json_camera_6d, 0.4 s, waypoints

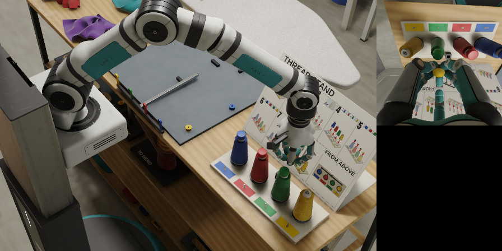R 290 87 1591, 0 67 74, 25 -72 65, 22, tips 0 -18 147, 17 -5 146, 11 15 147, -12 17 146, -19 -6 146. Base. Camera 2259, 0 -67 -74
{"arm": {"position": [0.290, 0.087, 1.591], "rotation": [-0.969, -0.183, 0.165, 0.246, -0.719, 0.650], "gripper": 0.022, "thumb": [0.000, -0.018, 0.147], "index": [0.017, -0.005, 0.146], "middle": [0.011, 0.015, 0.147], "ring": [-0.012, 0.017, 0.146], "little": [-0.019, -0.006, 0.146]}, "base": [0.000, 0.000, 0.000]}

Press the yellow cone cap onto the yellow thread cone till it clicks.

{"arm": {"position": [0.327, 0.151, 1.545], "rotation": [-0.969, -0.180, 0.168, 0.247, -0.716, 0.653], "gripper": 0.007, "thumb": [0.000, -0.004, 0.139], "index": [0.003, 0.000, 0.138], "middle": [-0.002, -0.002, 0.135], "ring": [-0.001, 0.002, 0.137], "little": [-0.001, -0.001, 0.136]}, "base": [0.000, 0.000, 0.000]}
